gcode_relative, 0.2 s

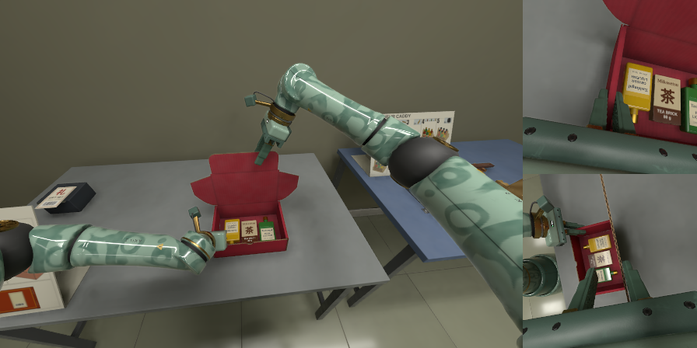R 578 -40 308, -2 43 -90, 100 0 -2, 38. L 475 123 71, 64 0 -77, 1 -100 0, 9. Base. Camera 151 -8 602, 76 -7 -65, -9 -100 0

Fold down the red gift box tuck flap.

T1 G91 G1 X0.4 Y0.4 Z-0.4 A0.0 B0.0 C0.0 S6.5
T2 G91 G1 X0.0 Y0.0 Z0.0 A0.0 B0.0 C0.0 S6.7
